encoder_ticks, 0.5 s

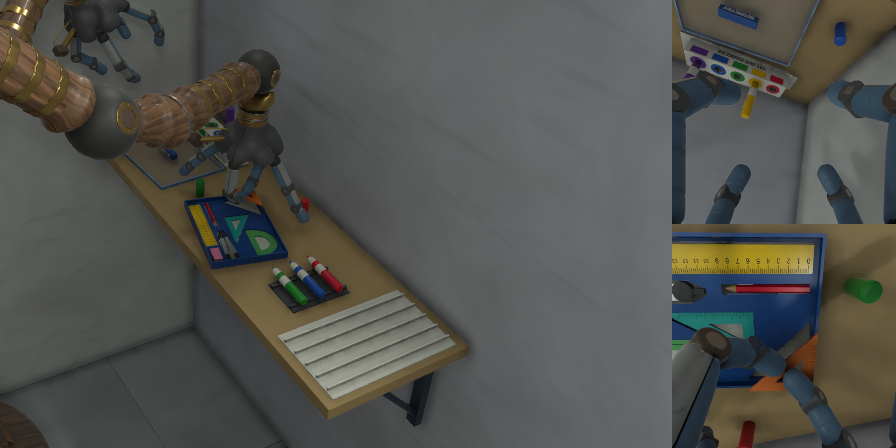R joints -8 42 -38 50 28 -86 -4, 731 69 792, -4 4 -100, 76 65 0, 5, tips 0 -12 163, 137 0 165, 0 13 163, -135 0 167. L joints -69 36 109 130 -13 -84 -68, 592 394 973, 56 17 -81, -82 26 -51, 115, tips 0 67 179, 67 0 179, 0 -67 179, -67 0 179. Torso joints 475. Camera 152 -1278 1770, 42 70 -57, 89 -44 11
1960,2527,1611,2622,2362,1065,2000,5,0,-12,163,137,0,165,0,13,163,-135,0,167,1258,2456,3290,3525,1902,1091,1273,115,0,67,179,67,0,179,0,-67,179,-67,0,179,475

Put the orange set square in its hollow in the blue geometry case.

1964,2525,1610,2628,2362,1065,1997,0,0,-10,162,137,0,164,0,10,161,-140,0,162,1258,2456,3290,3525,1902,1091,1273,115,0,67,179,67,0,179,0,-67,179,-67,0,179,475
